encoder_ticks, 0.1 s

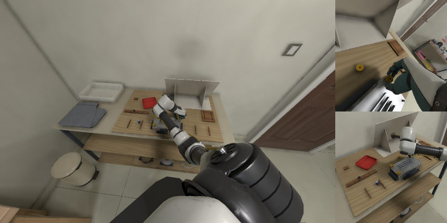R joints 24 18 72 -21 -106 99, 434 -472 81, -1 0 -100, -38 -92 0, 19, tips 16 30 125, 24 64 126, 6 65 126, -10 40 66, -22 39 59. Torso joints 414. Base. Head -39 45. Camera 58 -55 719, 54 -44 -72, -63 -78 0
2326,2248,2871,1810,837,3178,19,16,30,125,24,64,126,6,65,126,-10,40,66,-22,39,59,414,0,0,2048,1604,2565

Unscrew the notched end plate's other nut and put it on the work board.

2278,2260,2941,1823,885,3091,2,17,46,120,22,58,123,6,58,123,-10,40,64,-21,39,59,414,0,0,2048,1605,2564
